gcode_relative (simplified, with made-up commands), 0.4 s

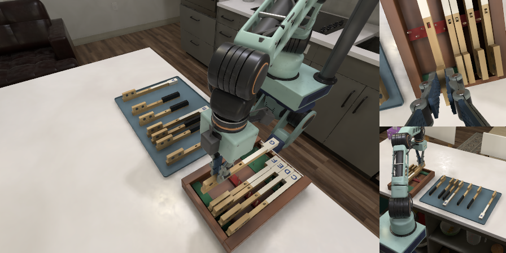R 580 277 135, -1 0 -100, -5 100 0, 11. Base. Camera 770 459 562, -35 -60 -72, -86 51 -1

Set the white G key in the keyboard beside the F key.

G91 G1 X-0.4 Y5.3 Z-5.0 A0.0 B0.0 C0.0 S0.0
